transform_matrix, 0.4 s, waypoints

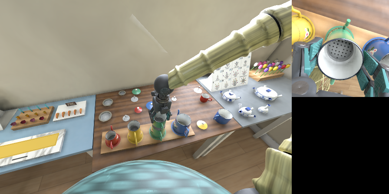R 481 -90 974, 0 0 -100, 17 -99 0, 77. Base. Camera 131 -3 1490, 70 -2 -71, -3 -100 0
matrix: 0.986 0.168 0.000 0.481 0.168 -0.986 -0.002 -0.090 -0.001 0.002 -1.000 0.974; gripper: 0.077
base: 0.000 0.000 0.000

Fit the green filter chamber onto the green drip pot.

matrix: 0.986 0.168 0.000 0.476 0.168 -0.986 -0.001 -0.091 0.000 0.001 -1.000 0.969; gripper: 0.068
